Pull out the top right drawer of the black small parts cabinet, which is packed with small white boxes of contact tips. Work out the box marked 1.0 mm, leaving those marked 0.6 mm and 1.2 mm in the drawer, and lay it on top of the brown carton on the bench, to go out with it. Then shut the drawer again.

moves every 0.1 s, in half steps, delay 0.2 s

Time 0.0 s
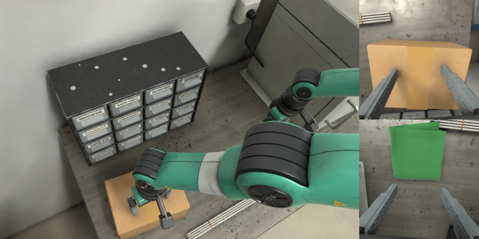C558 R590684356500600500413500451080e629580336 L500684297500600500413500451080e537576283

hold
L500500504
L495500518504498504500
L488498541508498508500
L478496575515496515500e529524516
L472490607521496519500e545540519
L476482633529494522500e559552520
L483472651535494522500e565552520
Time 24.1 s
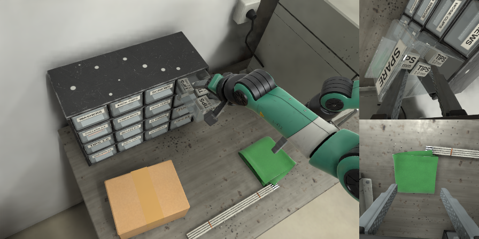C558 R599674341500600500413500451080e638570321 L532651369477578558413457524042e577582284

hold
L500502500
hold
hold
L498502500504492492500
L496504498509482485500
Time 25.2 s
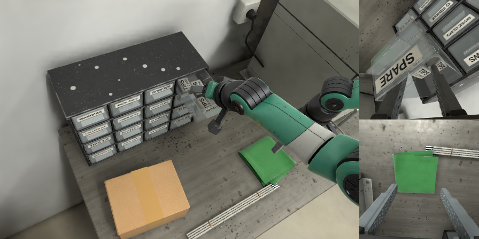C558 R599674341500600500413500451080e638570321 L531652368477575562404471500042e577583283

L496506502518466469500
L498506502516468471500
L498504504512470471500
L498502504509474477500
L498500506507480480500
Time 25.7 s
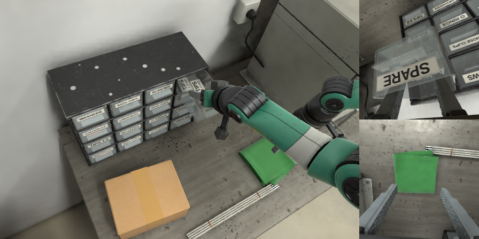C558 R599674341500600500413500451080e638570321 L530653368478572566403491476042e576582283

hold
hold
L500500500500498498500
hold
hold
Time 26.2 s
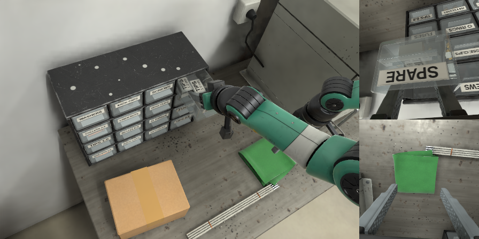C558 R599674341500600500413500451080e638570321 L530653369478572566406502466042e575581284

L500500500
L500500500500500500487
hold
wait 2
L500500500500500500492
hold
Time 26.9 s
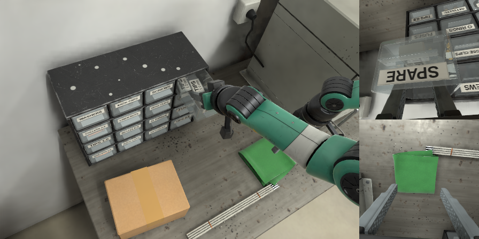C558 R599674341500600500413500451080e638570321 L530653369478572566406502466033e575581284

hold
L500492500500500500504
L502484498
L504470494502498502500
L507458488502496502500
L507450478504494504500
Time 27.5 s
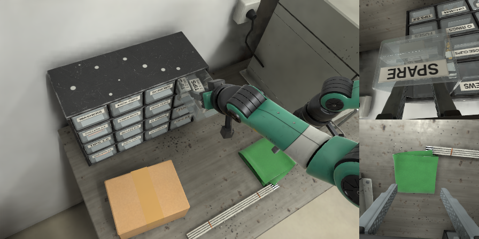C558 R599674341500600500413500451080e638570321 L530652369478572566406502466033e576583282

L508444472506494504500
L506438472506492504500
L502434474508492504500
L499438482506492504500
L499450486504494504500
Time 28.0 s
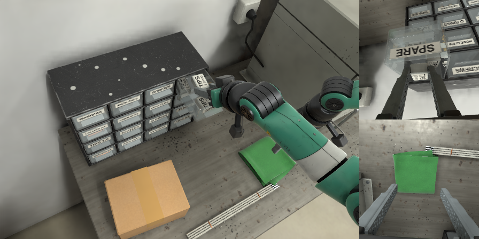C558 R599674341500600500413500451080e638570321 L531641364473569567408501462033e583589274

hold
L500484496502498502500
hold
hold
hold
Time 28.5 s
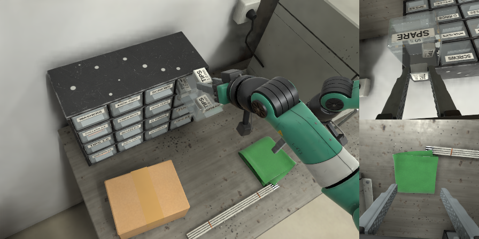C558 R599674341500600500413500451080e638570321 L531635362470568567409500459033e585591271

hold
L482494461502492502500
L463492422504484502500
L449494387506476502500
L445504377506472502500
L451526379504470502500
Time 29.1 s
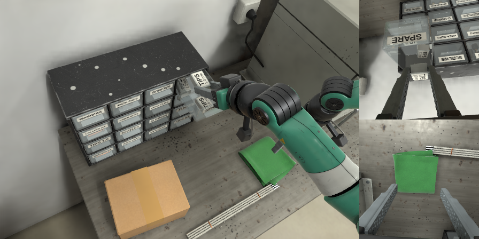C558 R599674341500600500413500451080e638570321 L527634354465566566411500454033e587593265

L459552381500468500500
L467578386496466498500
L473596388496466496500
L476608392494464496500
L478614393494466496500
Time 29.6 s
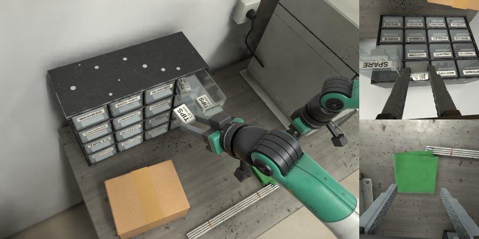C558 R599674341500600500413500451080e638570321 L519643331453566558423501437033e593596255

L480616393494466494500
L480618393494466494500
L482616397492466494500
L484612405492468496500
L488602429494476496500
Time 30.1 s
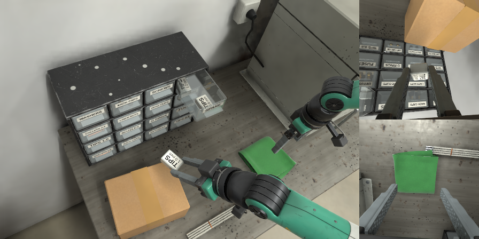C558 R599674341500600500413500451080e638570321 L515666311444570544439501421033e595596252

L493590455
L495570478
L499550490498498500517
L498530496
hold
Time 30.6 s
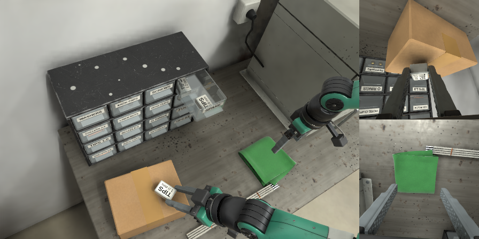C558 R599674341500600500413500451080e638570321 L514682302441572537447500415033e587595256

L500506500
hold
hold
hold
hold
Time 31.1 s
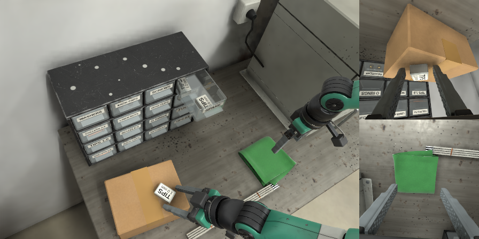C558 R599674341500600500413500451080e638570321 L514684302441572536447500415050e585594257

L508474498
L516446503500502500497
L532422528502510502500
L546412561504522504500
L557410594506532504497
L563412612508538504494
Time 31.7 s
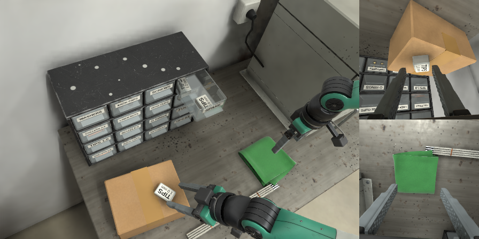C558 R599674341500600500413500451080e638570321 L517675304442572539444499417047e595596252

L567412620508540504500
L571412624508540506497
L571412624508540506500
L571412624508540506500
L567416622508540504500
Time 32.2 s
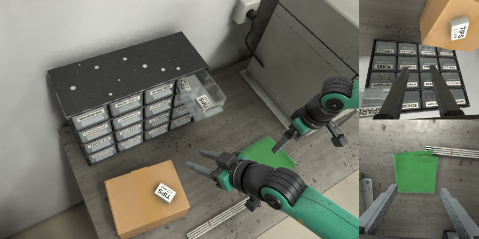C558 R599674341500600500413500451080e638570321 L529658326451568554426500433038e599596250

L559424616508538504500
L536444600506530502500
L513468581504518502497
L492486566
L478494559
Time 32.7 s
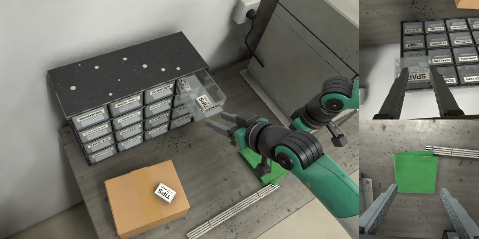C558 R599674341500600500413500451080e638570321 L539646346462565566413500450038e596596256

L468498564
L462498574
L457498582
L455498581
L458498574
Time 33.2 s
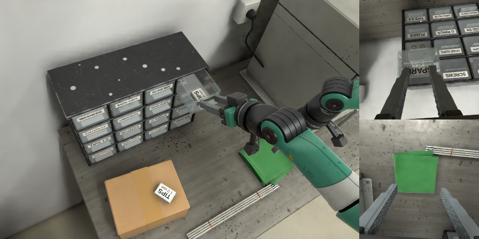C558 R599674341500600500413500451080e638570321 L533645359462564567413500451035e588592268

L464498564
L471498550
L480498539
L484500527
L489500517
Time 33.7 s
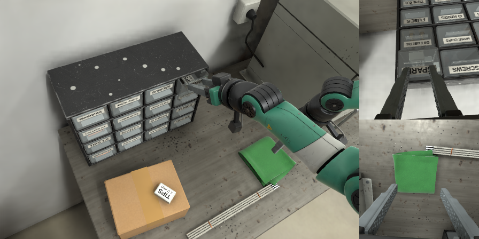C558 R599674341500600500413500451080e638570321 L526645371462564567413500451035e580585281

L493500512
L495500510
hold
hold
hold
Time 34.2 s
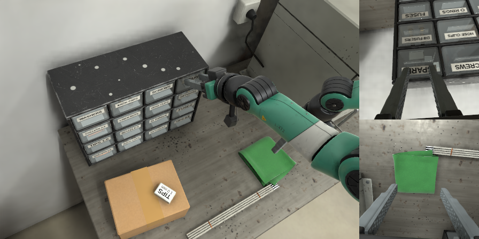C558 R599674341500600500413500451080e638570321 L525645374462564567413500451035e578582285

hold
L509500483500500500510
L520500461500500500535
L538502430
L547502413500500500539
L545500419
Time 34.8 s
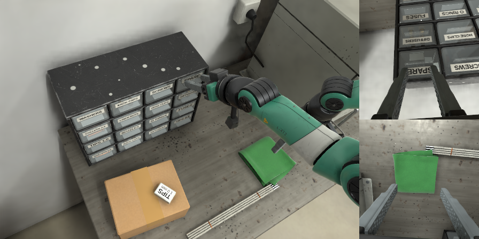C558 R599674341500600500413500451080e638570321 L527645370462564567413500451055e581586279

L536500434
L522498459
hold
hold
hold
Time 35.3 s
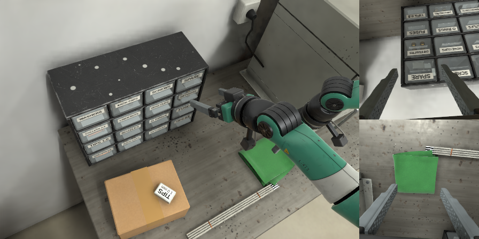C558 R599674341500600500413500451080e638570321 L533645358462564567413500451080e589593266

hold
hold
hold
hold
hold
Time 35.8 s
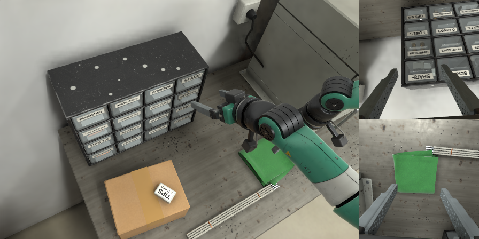C558 R599674341500600500413500451080e638570321 L534645358462564567413500451080e589593266

hold
hold
hold
hold
hold
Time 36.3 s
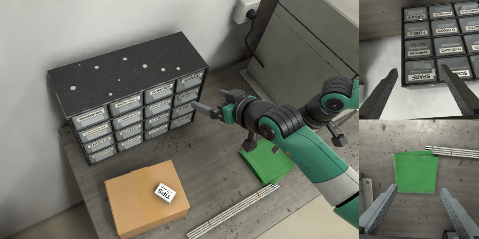C558 R599674341500600500413500451080e638570321 L534645358462564567413500451080e589593266

done
